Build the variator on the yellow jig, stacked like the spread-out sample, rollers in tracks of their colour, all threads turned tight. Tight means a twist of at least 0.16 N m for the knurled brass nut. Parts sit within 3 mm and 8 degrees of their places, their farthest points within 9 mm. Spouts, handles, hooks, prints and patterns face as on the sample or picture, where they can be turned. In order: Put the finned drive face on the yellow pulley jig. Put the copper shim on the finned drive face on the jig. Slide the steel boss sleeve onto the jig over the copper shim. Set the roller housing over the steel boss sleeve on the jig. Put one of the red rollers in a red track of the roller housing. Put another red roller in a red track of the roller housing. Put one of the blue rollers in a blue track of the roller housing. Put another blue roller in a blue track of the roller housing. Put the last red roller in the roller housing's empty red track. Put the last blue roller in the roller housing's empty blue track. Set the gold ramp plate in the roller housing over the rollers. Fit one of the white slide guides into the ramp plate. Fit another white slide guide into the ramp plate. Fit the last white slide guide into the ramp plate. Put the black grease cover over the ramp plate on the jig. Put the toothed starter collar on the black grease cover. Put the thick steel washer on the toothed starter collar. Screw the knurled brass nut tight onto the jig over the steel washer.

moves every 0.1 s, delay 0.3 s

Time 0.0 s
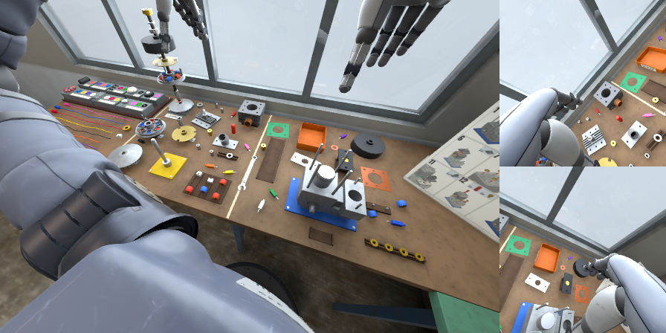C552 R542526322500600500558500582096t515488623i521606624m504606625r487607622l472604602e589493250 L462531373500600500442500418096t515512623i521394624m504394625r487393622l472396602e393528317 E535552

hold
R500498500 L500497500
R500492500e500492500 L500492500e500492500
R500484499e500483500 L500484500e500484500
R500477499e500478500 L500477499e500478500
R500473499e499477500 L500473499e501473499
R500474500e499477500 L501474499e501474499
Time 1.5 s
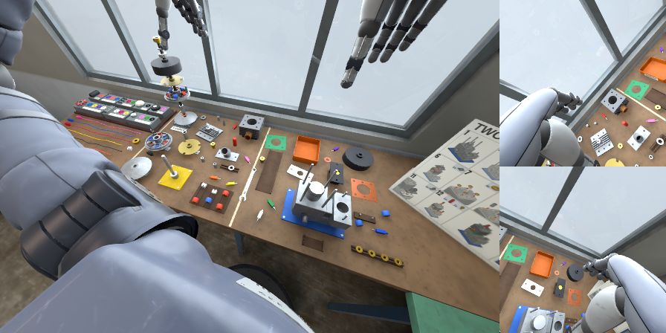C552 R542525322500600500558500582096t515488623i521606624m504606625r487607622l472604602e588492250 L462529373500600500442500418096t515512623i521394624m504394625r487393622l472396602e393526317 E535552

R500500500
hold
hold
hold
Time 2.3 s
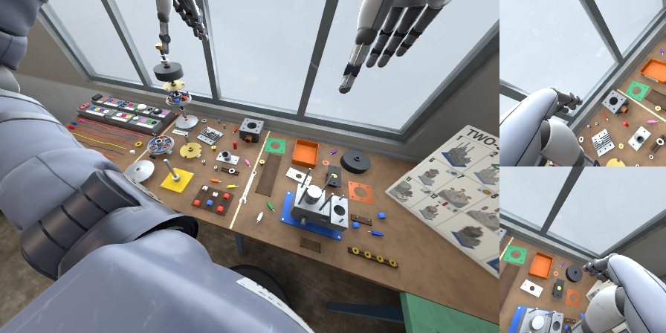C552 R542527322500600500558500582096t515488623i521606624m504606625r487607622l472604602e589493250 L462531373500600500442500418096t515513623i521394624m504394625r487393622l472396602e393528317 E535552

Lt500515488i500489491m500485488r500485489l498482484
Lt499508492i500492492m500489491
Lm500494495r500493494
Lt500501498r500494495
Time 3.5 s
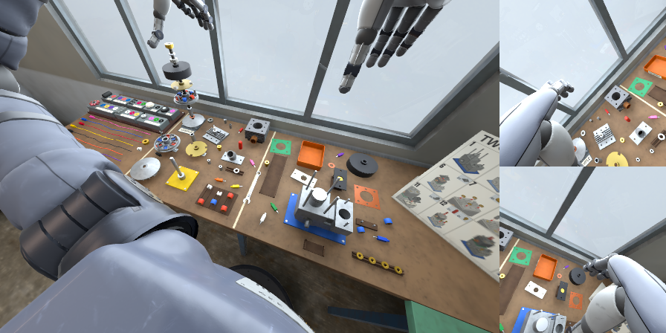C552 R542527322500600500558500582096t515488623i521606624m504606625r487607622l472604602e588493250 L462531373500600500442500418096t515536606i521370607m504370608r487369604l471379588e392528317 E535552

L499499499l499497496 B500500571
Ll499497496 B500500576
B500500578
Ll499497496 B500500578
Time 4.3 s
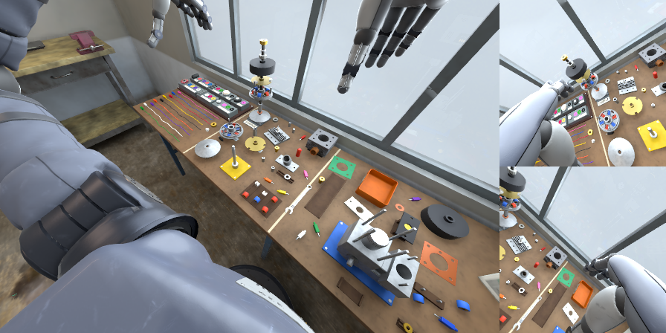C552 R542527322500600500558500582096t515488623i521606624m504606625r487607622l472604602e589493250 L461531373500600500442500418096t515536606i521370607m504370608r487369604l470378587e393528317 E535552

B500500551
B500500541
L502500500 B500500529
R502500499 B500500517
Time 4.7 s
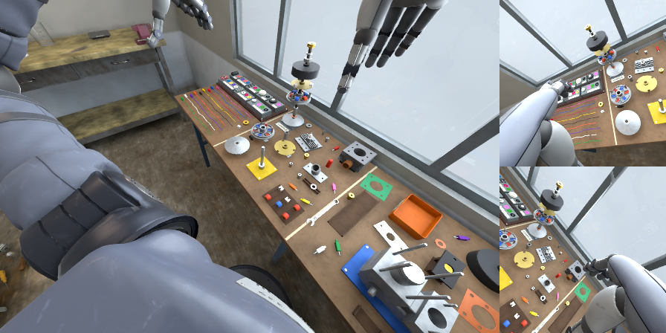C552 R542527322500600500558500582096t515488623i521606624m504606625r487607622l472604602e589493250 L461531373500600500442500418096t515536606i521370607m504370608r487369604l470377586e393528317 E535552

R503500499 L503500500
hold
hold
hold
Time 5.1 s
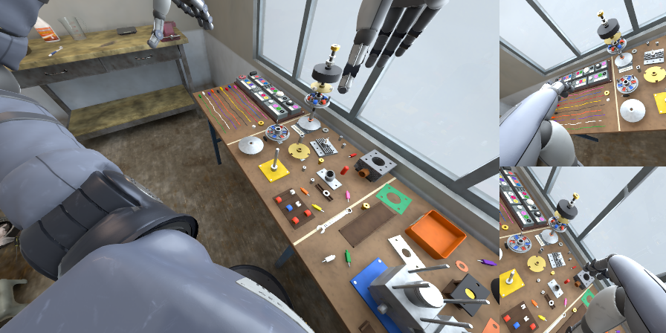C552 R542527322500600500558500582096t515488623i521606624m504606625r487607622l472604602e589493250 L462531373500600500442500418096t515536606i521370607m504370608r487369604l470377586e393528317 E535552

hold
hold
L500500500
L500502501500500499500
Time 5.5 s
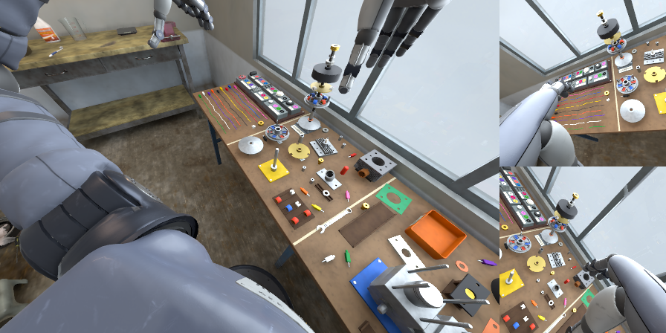C552 R542527322500600500558500582096t515488623i521606624m504606625r487607622l472604602e589493250 L462531373500600500442500418096t515536606i521370607m504370608r487369604l470377586e393528317 E535552

L500505504499500498500
L499509507498500498500e499504500
L498512509497499497500e498504499
L498515511497499496500e497509500
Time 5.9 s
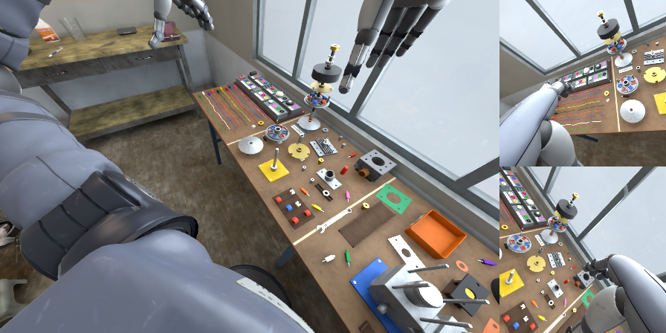C552 R542527322500600500558500582096t515488623i521606624m504606625r487607622l472604602e589493250 L462532374502600499442500418096t515536606i521370607m504370608r487369604l470377586e393529317 E535552

L498519513497499495500e497513501
L499523515496500494500e498514502
L500527516496500493500e498515502
L502530517496499493500e499519504
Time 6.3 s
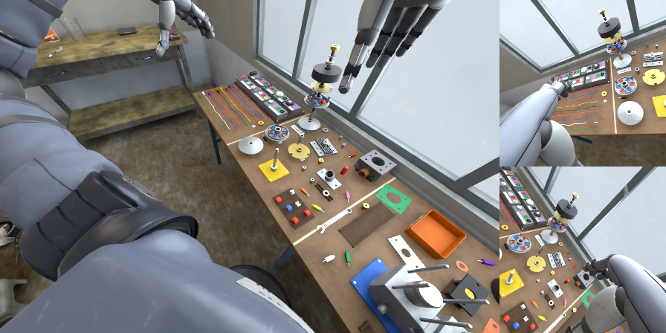C552 R542527322500600500558500582096t515488623i521606624m504606625r487607622l472604602e589493250 L461539378507600495443500418096t515536606i521370607m504370608r487369604l470377586e392533318 E535552

L504533517495499493500e500520505
L506537517495500493500e501520506
L509539517495500492500e502521507
L512542517495500492500
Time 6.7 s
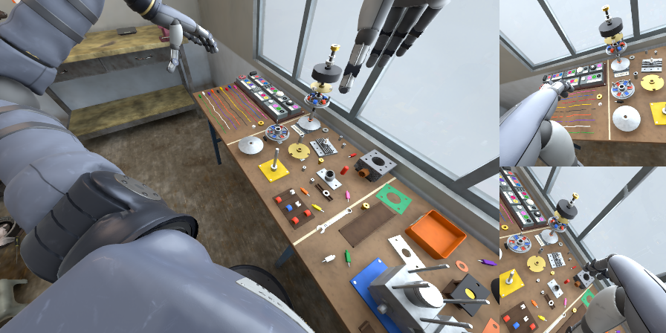C552 R542527322500600500558500582096t515488623i521606624m504606625r487607622l472604602e589493250 L462552385518598488444500417096t515536606i521370607m504370608r487369604l470377586e391540319 E535552

L515544516496500493500e506520509
Re500500501 L518545514496501494500e508520510
L521545512496501495500e509518512
L524544510497501495500e510515511
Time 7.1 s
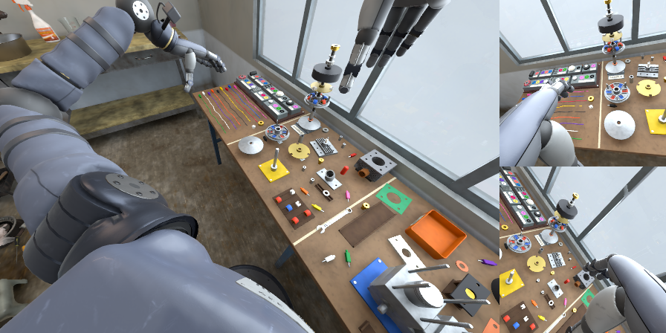C552 R542527322500600500558500582096t515488623i521606624m504606625r487607622l472604602e589493250 L467567391527594481443500418096t515536606i521370607m504370608r487369604l470377586e392547321 E535552

L525546507497501496500e512515512
L526544505497502497500e513513512
L526542504498502498500e514512512
L526540502499502498500e513511510
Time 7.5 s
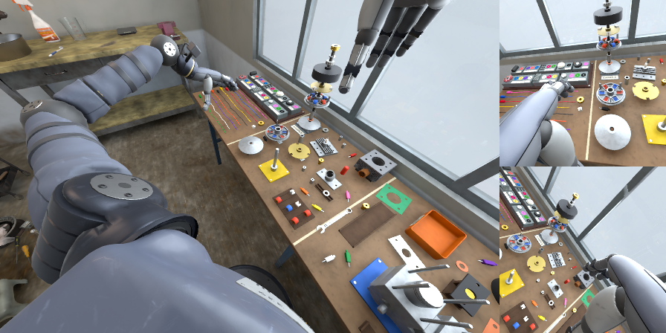C552 R542527322500600500558500582096t515488623i521606624m504606625r487607622l472604602e589493250 L478589397535590475442500419096t515536606i521370607m504370608r487369604l470377586e398557327 E535552

L525537501500502499500e514509511
L523534500501502500500e514506511
L521531499501502501500e514503511
L519527498501502501500e514502511
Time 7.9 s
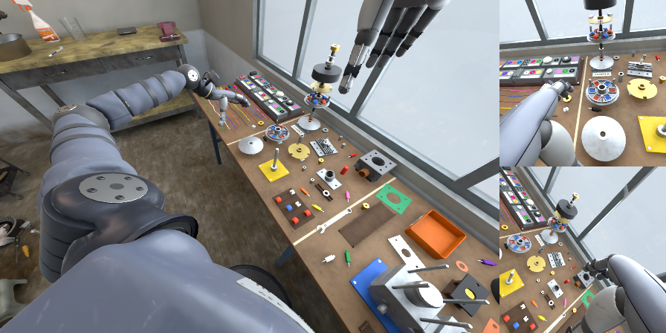C552 R542527322500600500558500582096t515488623i521606624m504606625r487607622l472604602e589493250 L489606398536589471439500421096t515536606i521370607m504370608r487369604l470377586e404562332 E535552

L517523499502502502500e513503509
L514521499502502502500e511503507
L511518499502502501500e510500507
L509514499501502501500e508500505
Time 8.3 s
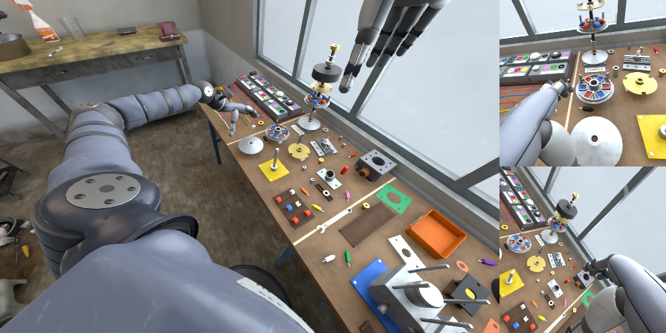C552 R542527322500600500558500582096t515488623i521606624m504606625r487607622l472604602e589493250 L497618398534590472436500423096t515536606i521370607m504370608r487369604l470377586e410563337 E535552

L507510499501501501500e506499504
L505507499501501501500
L503503500
L501501500
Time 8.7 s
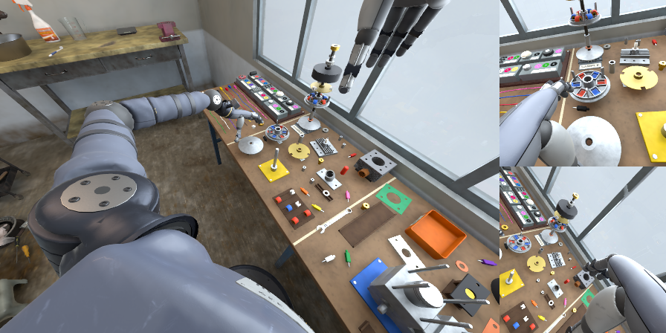C552 R542527322500600500558500582096t515488623i521606624m504606625r487607622l472604602e589493250 L501625397531591472434500425096t515536606i521370607m504370608r487369604l470377586e414563339 E535552

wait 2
Lt500497503i500502502m500502501r500504504l500501501
L500501499501500501500t500493505i500504503
L499509499t500497503m500503503
L499517499t500495503i500504502m500502501
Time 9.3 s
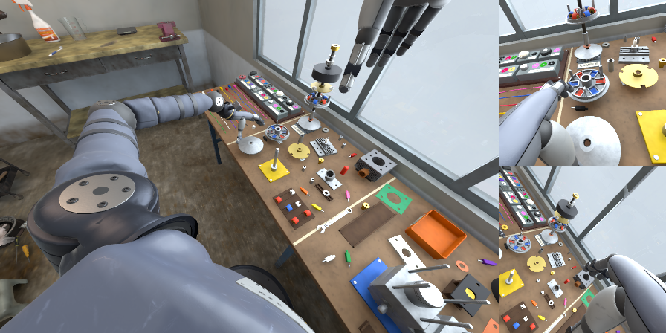C552 R542526322500600500558500582096t515488623i521606624m504606625r487607622l472604602e589493250 L502626397531591473434500425096t515536606i521370607m504370608r487369605l470377586e415563340 E535552

L500517500t500485509i500509505m500505502
L500512500t501500500i500499500m500501500
L500506500t500494503i500503502m500503502
Lt500506497i500497499m500498500
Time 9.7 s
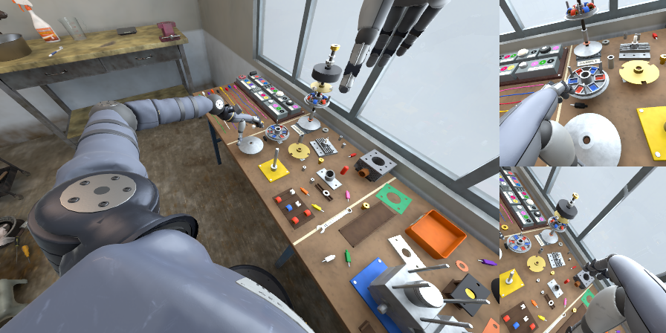C552 R542526322500600500558500582096t515488623i521606624m504606625r487607622l472604602e589493250 L502631397530592473433500425096t515530611i521375610m504373611r487373608l471380589e415565340 E535552

Lt500497502i500502501m500500501
Lt500508496i500497499m500498500
L500500500
L501505500t500506496
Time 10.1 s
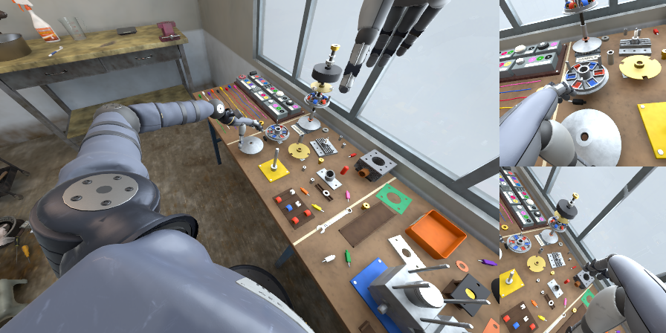C552 R542526322500600500558500582096t515488623i521606624m504606625r487607622l472604602e589493250 L502633397530592473433500425096t515526614i521377612m504375612r487373608l471380589e416566340 E535552

L501511500
L501517500
L500520500
L500517500
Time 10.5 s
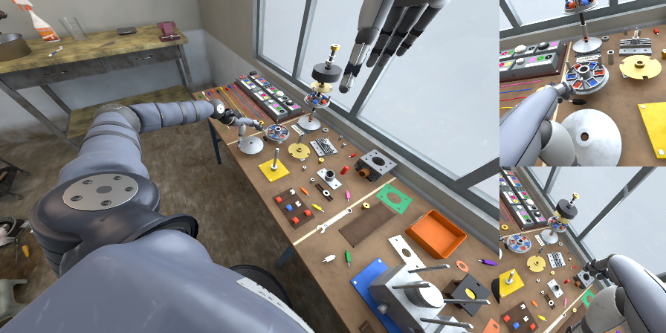C552 R542526322500600500558500582096t515488623i521606624m504606625r487607622l472604602e589493250 L502634397530592473434500425096t515532611i521374611m504374612r487373608l471380589e416566340 E535552

L500512500l500498498
hold
L500502500
L500500500
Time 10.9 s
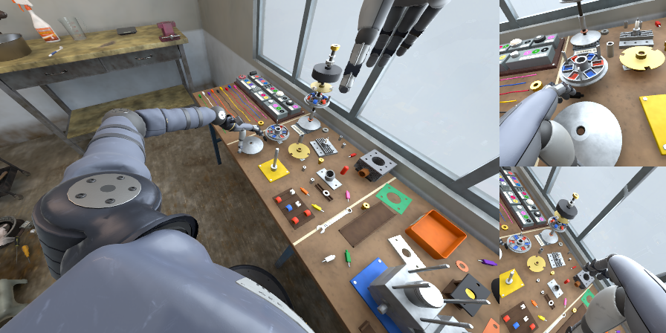C552 R542526322500600500558500582096t515488623i521606624m504606625r487607622l472604602e589493250 L502642397530592473434500425096t515533610i521374611m504374612r487373608l471380589e418570340 E535552

hold
Lt500497503i500505504m500505504r500505504l501504504
Lt500495504i500506505r500506504l501505505
Li500506504m500506504r500506504l501504504
Lt500497502i500507505m500505504r500505504l501503503
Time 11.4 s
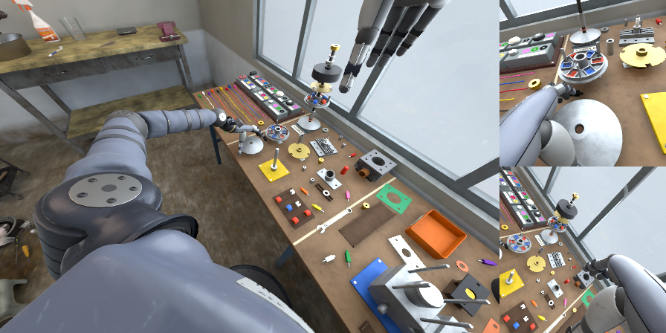C552 R542526322500600500558500582096t515488623i521606624m504606625r487607622l472604602e589493250 L502643397530592473434500425096t515532611i521376612m504375613r487374609l471379588e419571340 E535552

Lt500498501i500506504m500505504r500504503l500503503
Lt500498501i500506504m500505504r500505503l500504504
Lt500497502i500507504m500506504r500506503l500505504
Lt500496502i500506503m500506503r500505503l500505504
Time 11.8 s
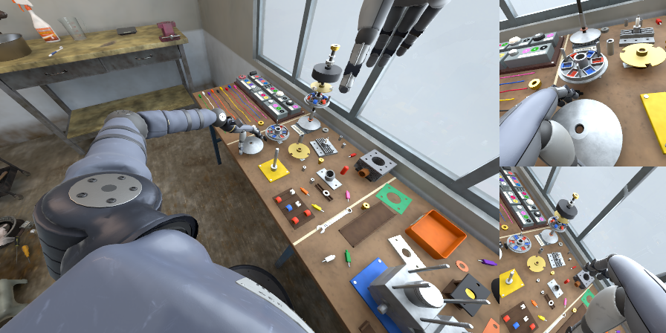C552 R542526322500600500558500582096t515488623i521606624m504606625r487607622l472604602e589493250 L502643397530592473434500425096t515527615i521384619m504382619r487382615l472384594e419571340 E535552

Lt500495502i500501500m500506503r500504503l500504503
Lt500495502m500501500r500504503l500504503
Lt500497501i500504501m500502500r500507503l500506504
Lt499492503i500510504m500505501
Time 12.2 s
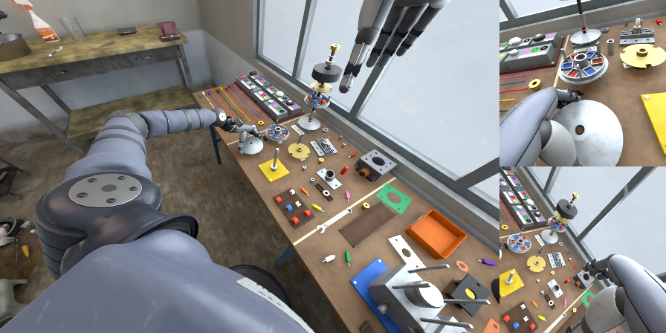C552 R542526322500600500558500582096t515488623i521606624m504606625r487607622l472604602e589493250 L502642397530592474434500425096t515522617i521389621m504387623r488388619l472390599e419571340 E535552

Lt499485505i500514505m500509502r500503501
Lt499483506i499514505m500509502
L500500500
L500495500t498484504
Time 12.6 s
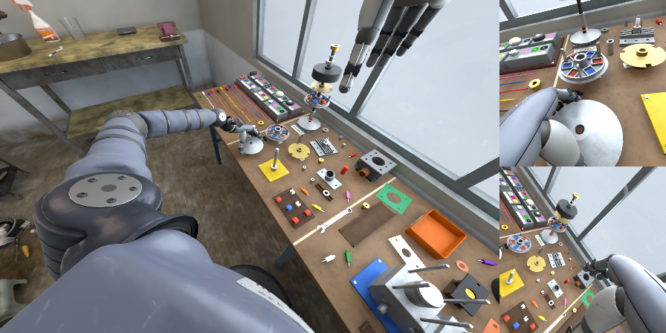C552 R542526322500600500558500582096t515488623i521606624m504606625r487607622l472604602e589493250 L502642397530592474434500425096t516520619i522390622m504388622r487392621l472396602e419571340 E535552

L500489500t497484504r501503501
L501478500500500499500t497486503i500515504m501510502
L501467500
L500457500e491480499
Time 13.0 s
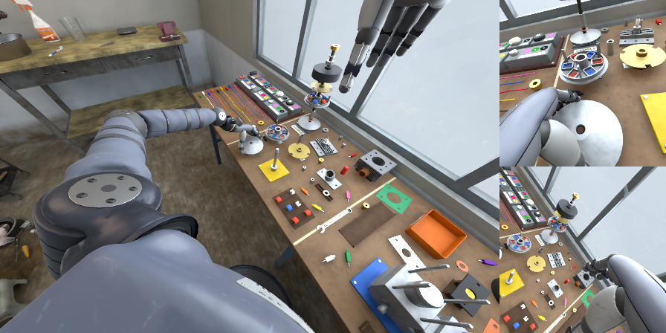C552 R542527322500600500558500582096t515488623i521606624m504606625r487607622l472604602e589493250 L502641397530592473433500425096t516518620i521389622m503387622r487391621l472396603e418570340 E535552

L500451499
L502448497
L506450492
L515461481t497487503r501505501
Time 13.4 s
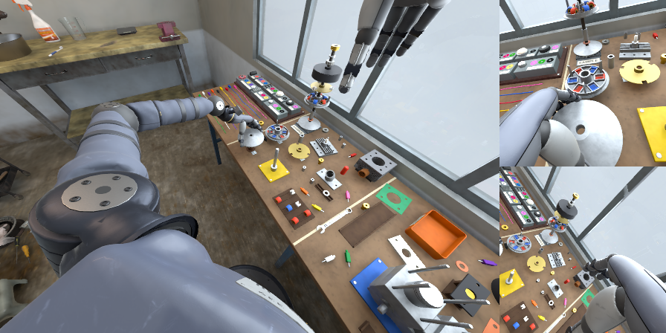C552 R542527322500600500558500582096t515488623i521606624m504606625r487607622l472604602e589493250 L502625397531591473434500425096t516518620i522389622m504387622r488391621l472396603e414563339 E535552

L525475469
L530486461
L532492459
L532495458500500500500t498488502i498515504r500503501e507496505
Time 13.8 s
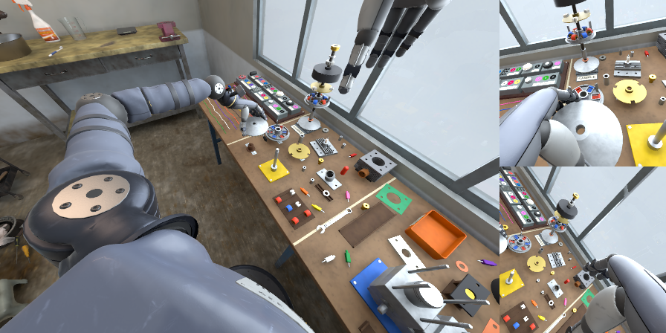C552 R542527322500600500558500582096t515488623i521606624m504606625r487607622l472604602e589493250 L509608389530591473434500425096t515519620i522390622m504387623r488391621l472396603e412558339 E535552

L531496460
L527502465
L522509472
L512513483
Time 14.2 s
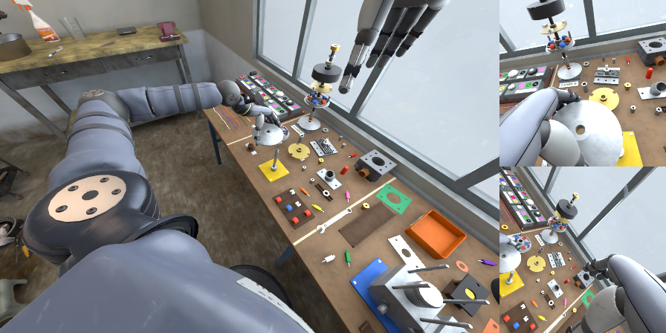C552 R542527322500600500558500582096t515488623i521606624m504606625r487607622l472604602e589493250 L522606372530592474434500425096t515519620i521390622m504387623r487391621l472396603e415557341 E535552

L504512494
L500507499
hold
Lt498489502m501511502r501504501
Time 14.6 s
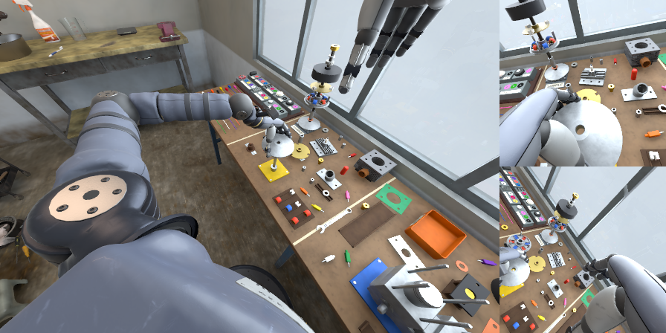C552 R542527322500600500558500582096t515488623i521606624m504606625r487607622l472604602e589493250 L528610364530592474434500425096t515519620i521390622m504387623r487391621l472396603e418559342 E535552

hold
hold
L500501501499500500500
L500504501497500499500
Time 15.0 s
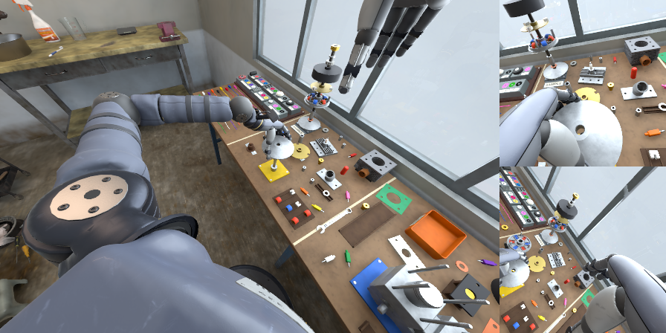C552 R542527322500600500558500582096t515488623i521606624m504606625r487607622l472604602e589493250 L528612364530591473434500425096t515519620i521390622m504387623r487391621l472396603e418560342 E535552

L500508500
L500513500
L500520499
L499527499
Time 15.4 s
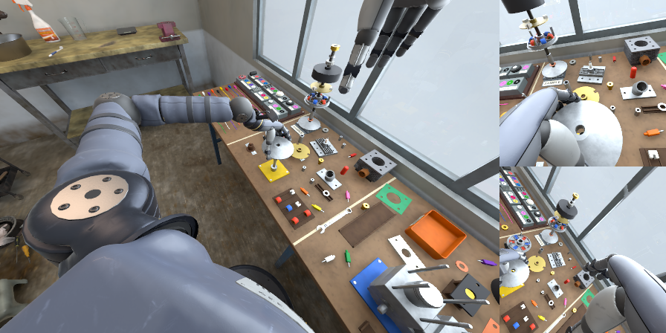C552 R542527322500600500558500582096t515488623i521606624m504606625r487607622l472604602e589493250 L528614364531590471434499425096t515519619i521390622m504387623r487391621l472396603e418561342 E535552

L499530500
L500530500
L500530500
L499530500e506509501
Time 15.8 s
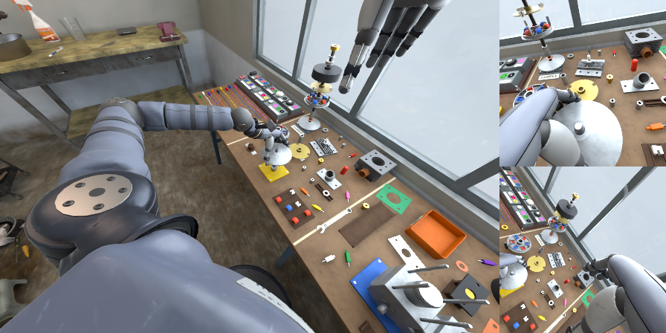C552 R542527322500600500558500582096t515488623i521606624m504606625r487607622l472604602e589493250 L528625364531590471433499425096t515519619i521390622m504387623r487392621l472396603e420565342 E535552

L499525500t498490503i499516505r501504501
L500519500
L500513499
L499509499
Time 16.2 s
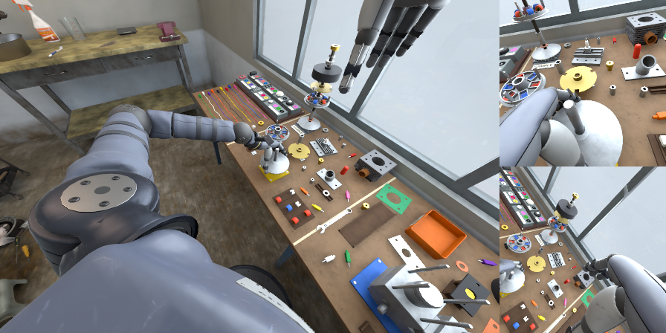C552 R542527322500600500558500582096t515488623i521606624m504606625r487607622l472604602e589493250 L528638364531590471434499425096t515519619i521390622m504388623r487392621l472396603e422569343 E535552

hold
hold
hold
L500501499t500491502i499511503m501507501r501502501
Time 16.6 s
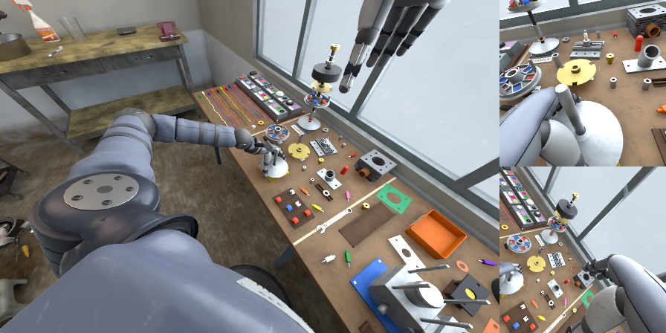C552 R542527322500600500558500582096t515488623i521606624m504606625r487607622l472604602e589493250 L528642364531590471434499425096t515520620i521391623m504388623r488392621l472396603e423571342 E535552

Lt500497501i500504501m500502500r500501500
Lt500501500i500499500m500499500r500499500l500499499
L500500500t499502499i500498499m500498499r500498499l500498498
Lt499503497i500498498m500497498r500497498l500496497
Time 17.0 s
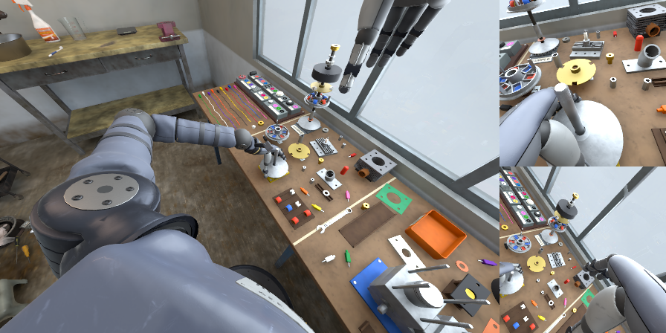C552 R542527322500600500558500582096t515488623i521606624m504606625r487607622l472604602e589493250 L528642364531590471434499425096t516520620i521390622m504387623r488392621l472396603e423571342 E535552

Lt498504497i500495497m500496497r500496497l500495497
Lt500508494i499487490m500490492r500487491l500488491
Lt499508494i499485487
Lt500504496i500489490r500491494l500492493
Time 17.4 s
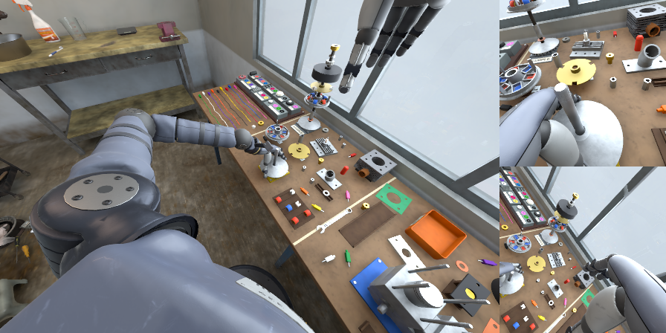C552 R542527322500600500558500582096t515488623i521606624m504606625r487607622l472604602e589493250 L528642365531590471434499425096t515524617i522388622m504384620r487388619l472392600e423571343 E535552

Lt500501499i500498498l499496496
L500499500
L500496500
L500491500
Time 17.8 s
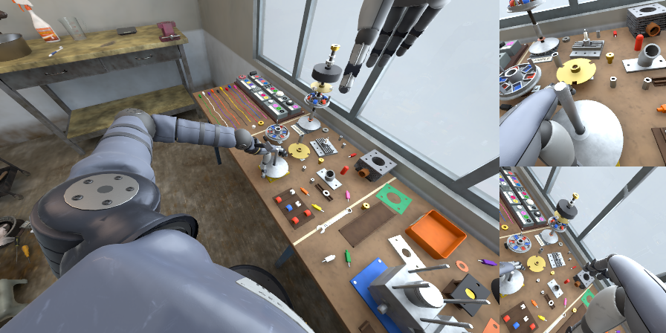C552 R542527322500600500558500582096t515488623i521606624m504606625r487607622l472604602e589493250 L528642364531590471434499425096t514531612i521374610m504376614r487376610l471381590e423571342 E535552

L500485500
L500482499
L500484500
L500489500
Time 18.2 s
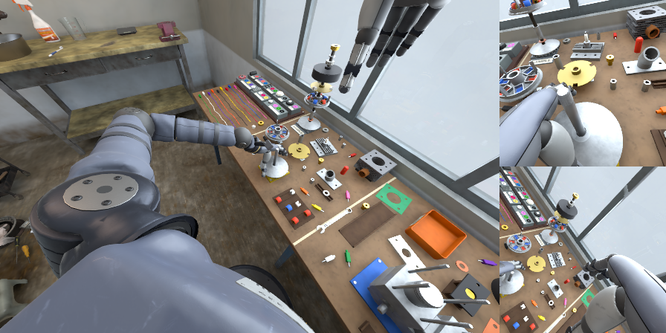C552 R542527322500600500558500582096t515488623i521606624m504606625r487607622l472604602e589493250 L528639364531590471434499425096t515531612i521376612m504375614r487376610l471381590e422569342 E535552

L500494500
hold
hold
hold
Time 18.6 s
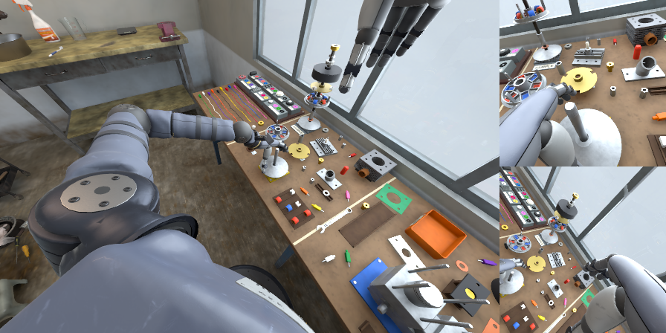C552 R542527322500600500558500582096t515488623i521606624m504606625r487607622l472604602e589493250 L528634364531591471434499425096t515531612i521376612m504375614r487376610l471381590e421568342 E535552

Rm500499500
Ri498500500m500485500r500492501l500499501
Ri496500500m500453485r500462496l502480507
Ri495500500m501446465r502438471l505448498
Rm502461454r503449450l507439471
Ri498500500m502484466r503476452l505461452
Rl502488465
